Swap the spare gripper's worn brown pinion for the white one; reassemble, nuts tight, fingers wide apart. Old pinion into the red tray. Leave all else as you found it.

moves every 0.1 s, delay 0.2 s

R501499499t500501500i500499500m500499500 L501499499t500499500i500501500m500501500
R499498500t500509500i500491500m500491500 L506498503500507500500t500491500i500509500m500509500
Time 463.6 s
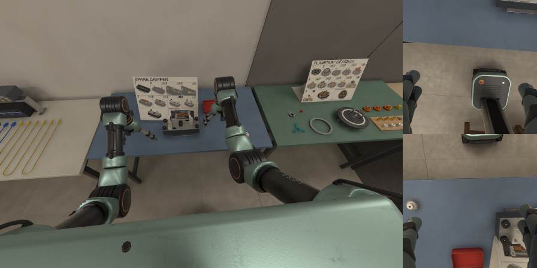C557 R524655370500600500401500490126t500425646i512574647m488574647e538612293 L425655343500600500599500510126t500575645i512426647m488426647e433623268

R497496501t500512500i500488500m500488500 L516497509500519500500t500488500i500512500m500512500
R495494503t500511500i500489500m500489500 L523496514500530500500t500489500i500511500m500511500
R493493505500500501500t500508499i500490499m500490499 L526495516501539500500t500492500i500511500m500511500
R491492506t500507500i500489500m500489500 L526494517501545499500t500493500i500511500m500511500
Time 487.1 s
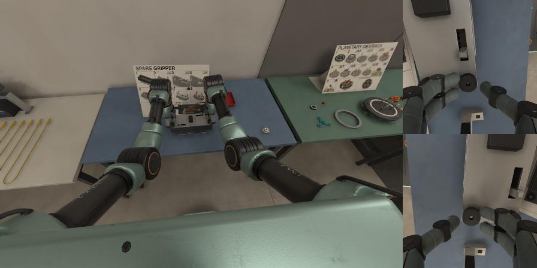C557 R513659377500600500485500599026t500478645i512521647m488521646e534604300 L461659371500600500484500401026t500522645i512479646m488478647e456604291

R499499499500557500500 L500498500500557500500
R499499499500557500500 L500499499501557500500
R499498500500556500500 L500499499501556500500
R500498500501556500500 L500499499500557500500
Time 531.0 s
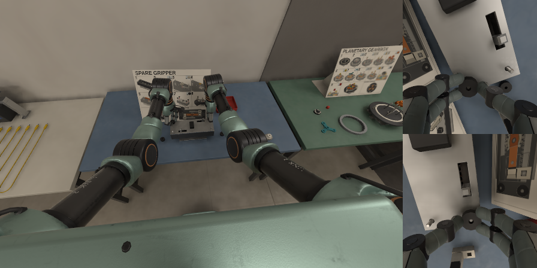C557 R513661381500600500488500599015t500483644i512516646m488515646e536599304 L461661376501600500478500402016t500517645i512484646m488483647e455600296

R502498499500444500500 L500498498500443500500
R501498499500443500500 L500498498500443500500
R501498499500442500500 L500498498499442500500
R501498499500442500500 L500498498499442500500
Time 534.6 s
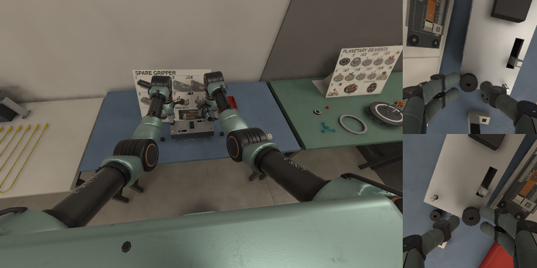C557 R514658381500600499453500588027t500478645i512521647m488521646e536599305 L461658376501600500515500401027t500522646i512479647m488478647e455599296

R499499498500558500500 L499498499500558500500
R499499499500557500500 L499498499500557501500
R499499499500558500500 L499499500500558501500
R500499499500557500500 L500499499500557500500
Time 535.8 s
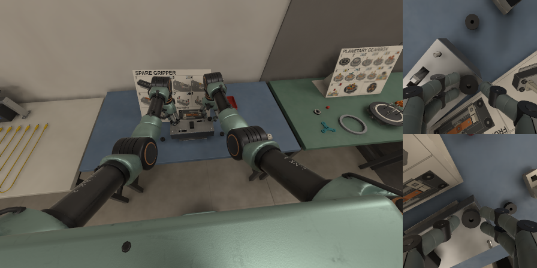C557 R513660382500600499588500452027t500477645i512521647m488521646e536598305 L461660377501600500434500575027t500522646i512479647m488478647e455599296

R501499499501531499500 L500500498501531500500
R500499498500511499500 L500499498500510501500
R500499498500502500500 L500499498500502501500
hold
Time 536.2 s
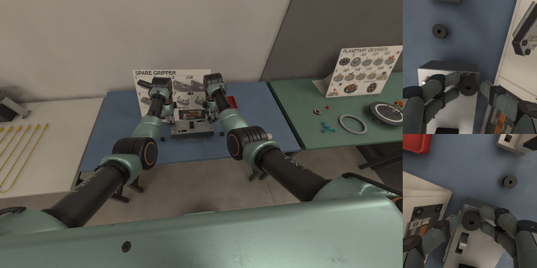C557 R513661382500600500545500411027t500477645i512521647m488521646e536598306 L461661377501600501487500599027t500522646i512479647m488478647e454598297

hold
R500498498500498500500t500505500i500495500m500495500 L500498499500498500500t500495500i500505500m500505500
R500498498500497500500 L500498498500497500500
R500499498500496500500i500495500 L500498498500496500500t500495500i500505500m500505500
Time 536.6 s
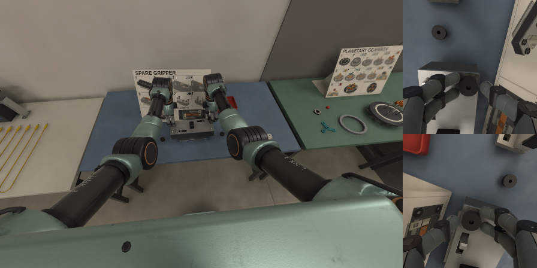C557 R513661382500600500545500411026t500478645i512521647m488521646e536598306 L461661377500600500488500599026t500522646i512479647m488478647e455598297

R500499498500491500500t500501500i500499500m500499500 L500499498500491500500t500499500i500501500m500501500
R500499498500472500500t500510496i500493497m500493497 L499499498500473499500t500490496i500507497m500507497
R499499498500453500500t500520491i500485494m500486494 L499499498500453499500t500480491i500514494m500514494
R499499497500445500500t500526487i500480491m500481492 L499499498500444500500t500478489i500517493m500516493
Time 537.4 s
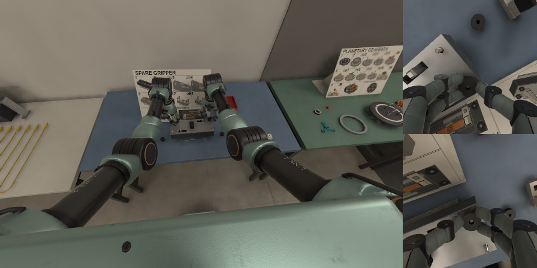C557 R513661382500600500599500485015t500483644i512516646m488516645e536598305 L461661376501600500412500548015t500516644i512483646m488484646e454599296

R501498497501444500500 L501498497500444500500
R502498497500443500500 L501498497500442500500t500480491i500517494m500515494
R502498497500444500500 L501498497500443500500t500478489i500518492m500517493
R502498498500443500500 L501498498500443500500t500477488i500519492
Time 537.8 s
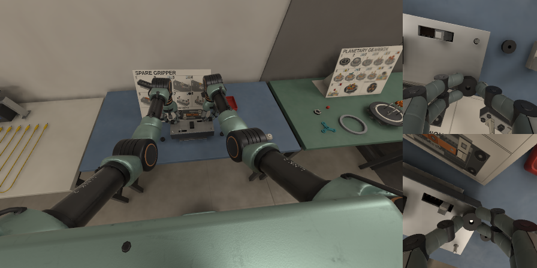C557 R513661382500600500577500564015t500483644i512515646m488516646e536599304 L461661376500600500406500466015t500516644i512484646m488484646e455599296

R502498498500441500500 L501498498500442500500m500518493
R502498498500442500500 L501498498500443500500
R502498499500443500500 L501498498500443500500
R502498499500443500500 L501498499500443500500
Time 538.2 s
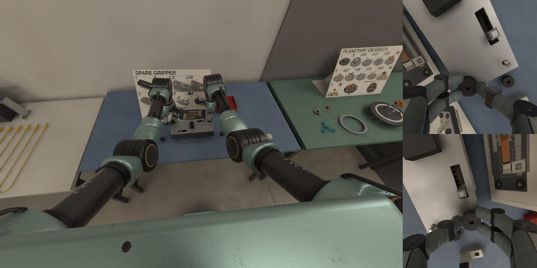C557 R513661381500600500501500600015t500483644i512515646m488516646e536599304 L461661376500600500465500406015t500516644i512484646m488484646e455600296

R502497499500442500500 L501498499500442500500t500480490i500517493m500516494
R502498500500444500500 L501498499500443500500t500477489i500519493m500517493
R502498500500443500500 L501498499500443500500
R502497500500443500500 L500498499500443500500i500519492
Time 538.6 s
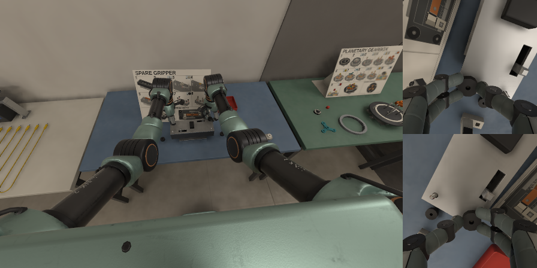C557 R514661381500600500426500567015t500483644i512515646m488516646e536599304 L461661376500600500547500412015t500516644i512484646m488484646e455599296

R501498500500443500500 L500498499500443499500
R501498500500443500500 L500498499500443499500
R500497500501443500500 L500498499500443500500
R500497500501442500500 L500498499500442500500
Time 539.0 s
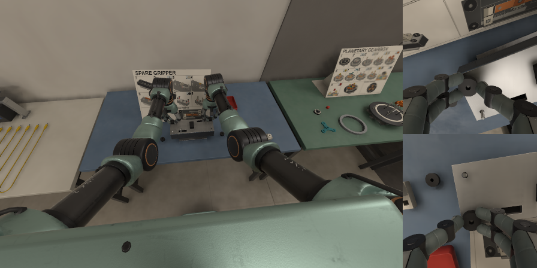C557 R514661382500600500401500489015t500484644i512516646m488516646e536599305 L462661376501600500597499477015t500516645i512484646m488484646e455599296

R500498500500442500500 L500498499500442500500
R500498499500442500500 L499498499500442500500
R499497499501442500500 L499498499500442500500
R499498499501443500500 L499498499500443499500
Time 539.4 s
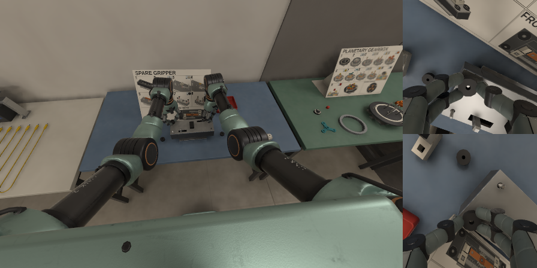C557 R514661382500600499444499417015t500484644i512516646m488516646e536598305 L462661377500600501581500558015t500516645i512484646m488484646e455599296

R499498499500460500500 L499498498500460499500
R500498498500483500500 L500498498500483500500
R500498498 L500498498t500480491i500516494m500514495
Lt500484493i500513495m500511496
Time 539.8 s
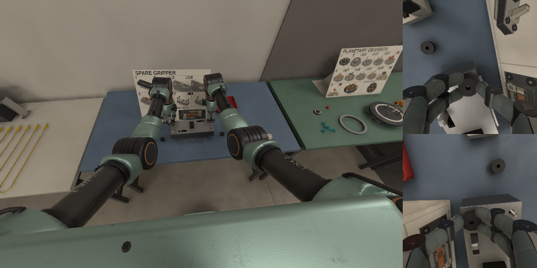C557 R513661382500600499507499400015t500484644i512516646m488516646e536598306 L461661377501600500527499596015t500516645i512484646m488484646e455598296

hold
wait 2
R500497497 L500498497
hold
hold
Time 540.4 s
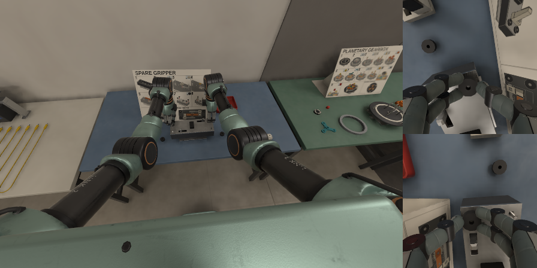C557 R513661382500600500509500400015t500483644i512515646m488516646e536598305 L461661377500600500526500597015t500516645i512484646m488484646e455598296

R500496497500503500500t500516493i500488495m500488495 L500496497500503500500t500489496i500508497m500508498
R500494498500510500500t500504499i500497499m500497499 L500495497500510500500t500497499i500502499m500502499
R500492498501528500500t500499500i500501500m500501500 L500492497500528500500t500501500i500499500m500499500
R501490497501547500500t500498500i500502500m500502500 L501490497501546500500t500502500i500498500m500497500
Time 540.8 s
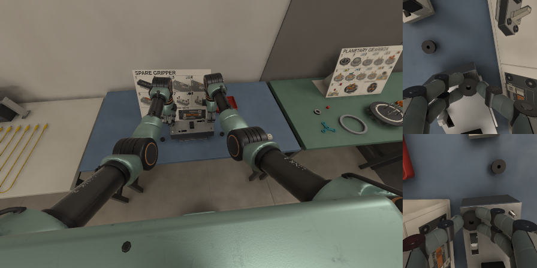C557 R513661382500600499505499400016t500483645i512516646m488516646e536598305 L461661376500600500529500596016t500517645i512484646m488484646e455599296

R501490497500556500500t500498499i500502499m500502499 L501491497501556500500t500502500i500497500m500497500
R501496497499556500500i500502500m500502500 L500497497500557500500t500503500
R501500499500557500500t500498500i500503500m500503500 L500500499500558500500t500503500i500497500m500498500
R501500499500557500500t500498501m500502501 L500500499500556500500m500498500
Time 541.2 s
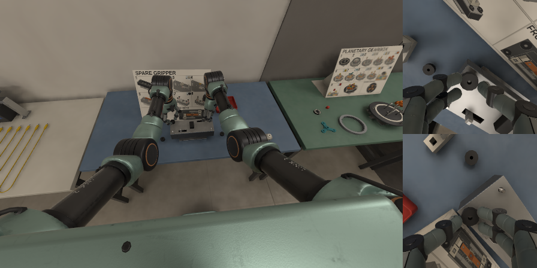C557 R513658382499600500440500420020t500481644i512518646m488518646e536599305 L462658376500600500583499555021t500519645i512481646m488481646e455599296

R501499498500557500500t500498501i500502501 L500499497500556500500
R501498497500558500500t500498501 L500498496501558500500t500501500
R500499496500557500500m500501500 L500498497501557500500
R500499497500557500500 L500499498500557500500
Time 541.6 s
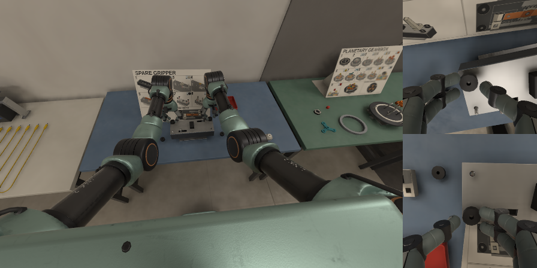C557 R514658382500600500400500493025t500478645i512521646m488521647e536599304 L461658376501600500596500474025t500522645i512479646m488479646e455599296

R500499498500557500500 L499499499500557500500
R500499498500556500500 L499499498501557500500
R499499498500558500500 L499499498501558500500
R499499498500556500500 L499499498500556501500
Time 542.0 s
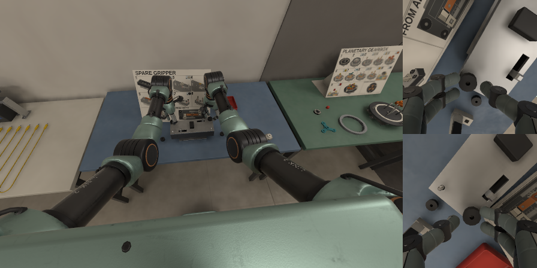C557 R514658381500600500429500571027t500478645i512521647m488522646e535600304 L461658376501600500543500410026t500522645i512479646m488479646e455599296

R499498498500557500500 L499498499500557501500
R499499498500557500500 L499498499500557500500
R499499499500558500500 L499499499500558500500
R500499499501557500500 L499499499500557500500
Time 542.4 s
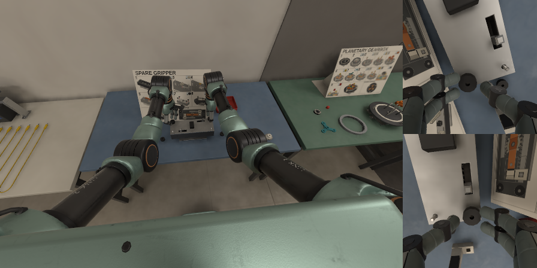C557 R513658381500600500507500600027t500478645i512521647m488522646e535599304 L461658376500600500460500408026t500522645i512479646m488479646e455600295

R500498499501558500500 L500499499501558500500
R500498499500557500500 L500499499501557500500
R500499499500557500500 L500499499500557500500
R500500500500556500500 L500499500500556500500
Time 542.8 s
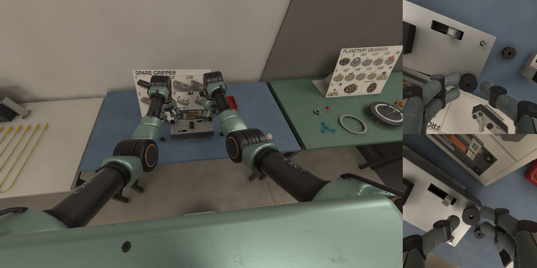C557 R513658381500600500580500560027t500478645i512521647m488522646e535599304 L461658376501600501404501471026t500522645i512479646m488479646e455600296

R500502500500558500500 L500501500500558500500
R500503500501558500500 L500503499501558501500
R501504499501558500500 L500504499501558501500
R501503498500557500500 L501503498500557500500
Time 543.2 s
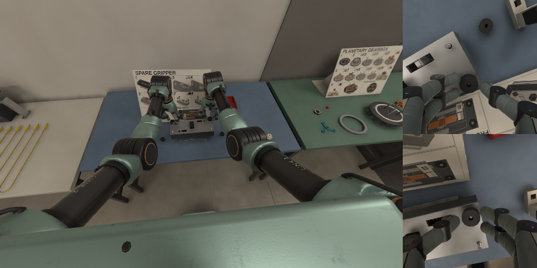C557 R513659382500600500598500480027t500478645i512521647m488522646e535598305 L461659376501600500415500552026t500522645i512479646m488479646e455599296

R501501499500556500500 L501501499500555500500
R501499499500539500500 L501500499501539500500
R501499499500518500500 L501499499500518500500
R500499498 L500499498500504500500
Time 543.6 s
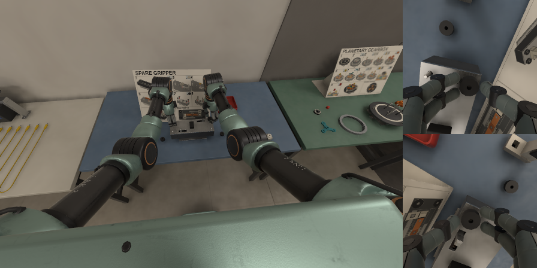C557 R513660382500600500552500414027t500478645i512521647m488522646e535598305 L461660377500600500480500598026t500522645i512479646m488479646e455599297

hold
hold
R500499498500498500500t500502500i500498500m500499500 L500499498500499500500t500499500i500501500m500501500
R500499498500497500500t500505500i500494500m500495500 L500499498500498500500t500495500i500504500m500504500
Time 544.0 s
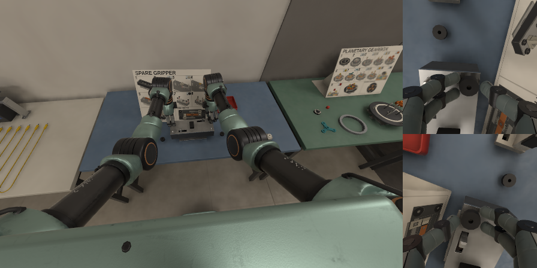C557 R513660382500600500545500411027t500478645i512521647m488522646e536598305 L461661377500600500488500599026t500522645i512479646m488479646e455599296

R500498499500496500500 L500498499500496500500
R501498499500491500500t500502500i500494500m500495500 L500498498500490500500t500495500i500504500m500504500
R501498498500472500500i500498499m500498500 L500499498500472500500t500501500i500504500m500499500
R500499497501454500500t500511496i500491497m500494498 L499499498500454500500t500495498i500502499m500503499
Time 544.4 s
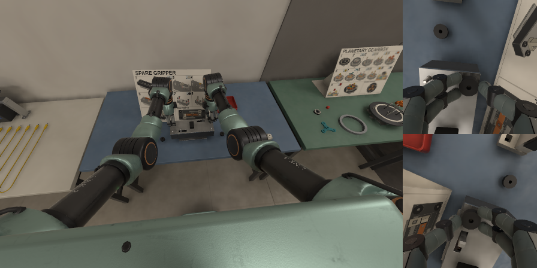C557 R513660382500600500550500413020t500481646i512518647m488518647e536598305 L461660377500600500483500598020t500519646i512482646m488481646e455599296

R499499497501444500500t500521491i500485494m500487495 L499499498500445500500t500485494i500509497m500511497
R500499497500443500500t500524488i500482492m500484493 L500498497500443500500t500476488i500515493m500518493
R500498497499443500500t500524488i500481492m500483493 L500498497500443500500t500475487i500518492m500519492
R501498497500443500500t500524488i500480492m500482493 L500498497500442500500t500475488m500520492
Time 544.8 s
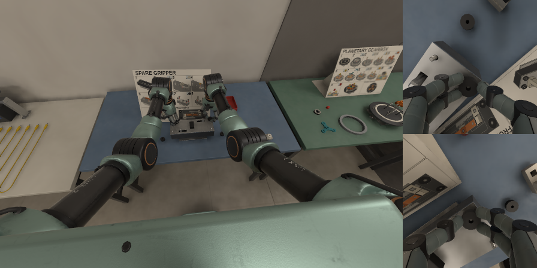C557 R513660382500600500593500464016t500483645i512516647m488516646e535599305 L461661376500600500425500566016t500517645i512484646m488483646e455599296

R501498497500443500500 L500497497500443500500
R501498497500442500500 L501497497500442500500
R501498497500442501500 L501498497500442500500
R501498497500443501500 L501498498500443500500
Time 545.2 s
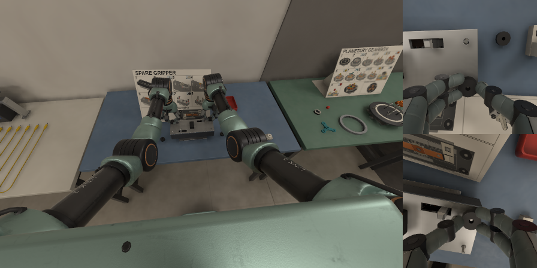C557 R513660381500600500589500546015t500484645i512515646m488515646e535599304 L461661376500600500401500487015t500516644i512485645m488483646e455599296

R502498497500443500500 L501498498500443500500
R502498498500442500500 L501498498500443500500
R502498498500442500500 L500498498500443500500
R502498498500443500500 L500498498500442500500
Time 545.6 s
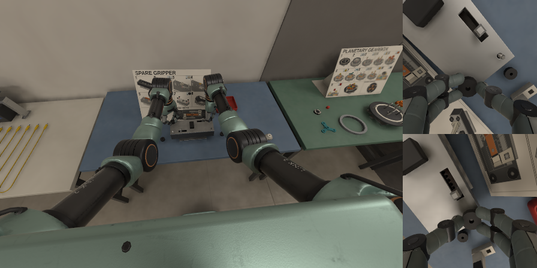C557 R513660381500600500523500597015t500484645i512516646m488516646e535599304 L461661375500600500445500416015t500516645i512485645m488483646e455600295

R501498498500443500500 L500498498500442500500
R501498498500443500500 L500498498500443500500
R501498499500443500500 L500498498500443500500
R501498499500443500500 L500498498500443500500
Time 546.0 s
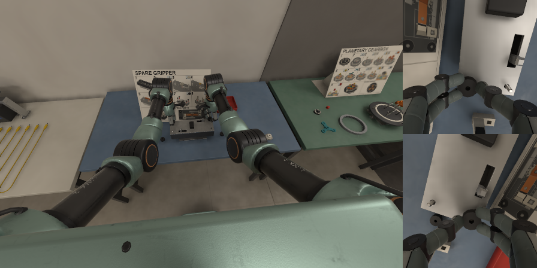C557 R513660381500600500442500581015t500484645i512516646m488516646e535600304 L461661375500600500527500404015t500516644i512485645m488483646e455600295

R501498499500443500500 L500498498500443500500
R501498499500442500500 L500498498500442500500
R500498499501444499500 L499498498500444500500
R500498499501443499500 L499498498500443499500
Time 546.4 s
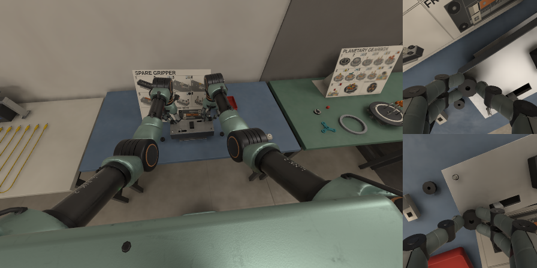C557 R514660381499600500400499509015t500484645i512516646m488516646e536599304 L462661376500600501591500458015t500516645i512485645m488483646e455599295

R500498498500442500500 L499498498500442499500
R500498498500443500500 L499498498499443500500
R500498498500442500500 L499498497499442500500
R500498498500443500500 L499498497500443500500
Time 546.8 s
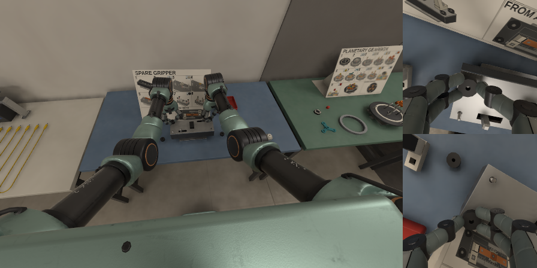C557 R514660382500600500428500431015t500484645i512515646m488516646e536599305 L462661376501600501591499541015t500516645i512485645m488484646e455599296

R499498498501443500500 L499498497500443500500
R500498498501460500500 L500498497500460500500
R500498498500484500500 L500498497500484500500
R500498498500497500500
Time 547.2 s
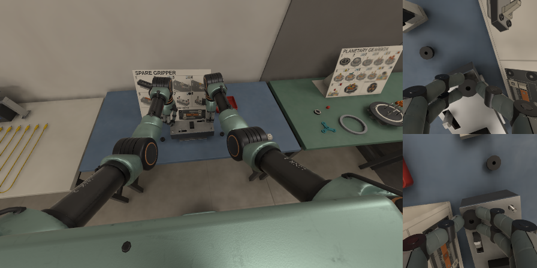C557 R513660382500600500501500400015t500484645i512515646m488516646e536598305 L461660377500600500533499595015t500516645i512485645m488484646e455599296

L501498497500500500500
hold
Rt500521490i500482492m500484493 Lt500479490i500516494m500518492
R501497498501502500500t500510496i500492497m500492497 L501497497500503500500t500490496i500507498m500508497
R501496498501506500500t500499500i500501500m500501500 L501495497500507500500t500501500i500499500m500499500
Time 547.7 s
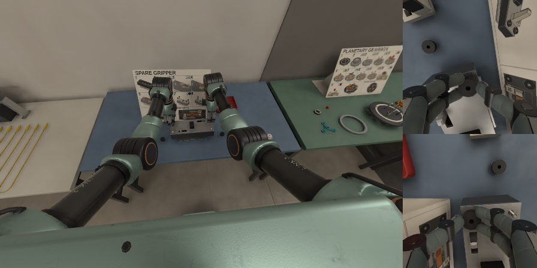C557 R513660382500600500508500400015t500484645i512515646m488516646e536598305 L461660377500600501525499597015t500516645i512485645m488484646e455599296

R501494498500522500500t500498500i500502500m500502500 L501493497500522500500t500502500i500498500m500498500
R501491498500541500500t500498500i500503500m500503500 L501491497500541500500t500502500i500497500m500497500
R501491498500553500500t500498500i500503500m500503500 L501492497500553500500
R501496497500557500500t500498500i500503500 L501496497500557500500t500502500i500498500m500498500
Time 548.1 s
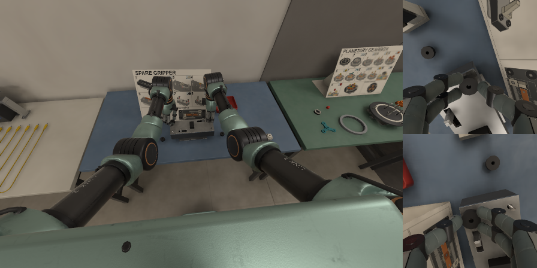C557 R514659382500600500485500401019t500481645i512518647m488518646e536598305 L461659376500600500547500588019t500519645i512483646m488482646e455599296

R501499498500558500500t500498500i500503500m500502500 L500499498500558500500t500502500i500498500m500498500
R501499498500559500500t500498500 L500500498500559500500t500502500i500498500
R501498498500558500500m500501500 L500499498501558500500t500502500
R501499497500556500500 L500498497501557500500i500498500
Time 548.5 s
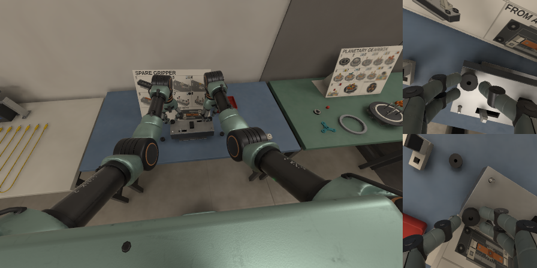C557 R514658382500600500416500446024t500479645i512521647m488520646e536599305 L462658376500600500598500522023t500521645i512481646m488480646e455599296

R500499497500557500500t500499500 L500498497500557500500
R500499497500557500500 L500499497500556500500
R500499498500556500500 L499499498500556500500i500500501
R500499498500555500500 L499499498500556500500
